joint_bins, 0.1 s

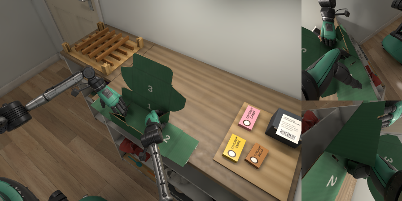R joints 46 35 -57 94 31 -42 -41, 605 -90 879, 71 -24 -66, 22 97 -11, 0, tips 15 37 124, 21 51 124, 5 51 124, -12 53 121, -28 52 109. L joints 49 29 -37 78 77 -88 -63, 518 139 891, 0 5 -100, 1 100 5, 96, tips 15 12 123, 20 -104 125, 4 -107 125, -13 -106 122, -28 -105 102. Torso joints 292. Base. Camera 220 -337 1610, 49 39 -78, 57 -82 -5

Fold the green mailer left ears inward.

128 128 128 128 128 128 128 0 128 128 128 128 128 128 128 128 128 128 128 128 128 128 128 128 128 128 129 128 128 128 255 128 128 128 128 127 127 128 128 128 128 128 128 128 128 128 128 128 128 128
